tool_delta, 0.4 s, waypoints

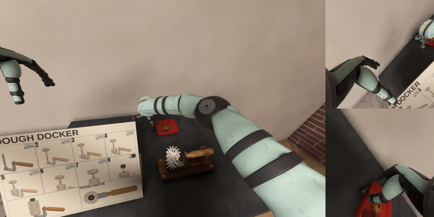R -52 451 502, 20 98 2, -12 1 99, 30, tips 13 10 105, 13 69 106, 5 37 63. L -327 135 260, 0 100 0, 14 0 -99, 81, tips 13 10 103, 18 -89 104, 3 -90 105. Base. Camera 531, 2 58 82, 100 -3 0

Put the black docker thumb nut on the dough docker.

R505501520499499498499t500500500i500500500m500500500 L500500500 B500500500
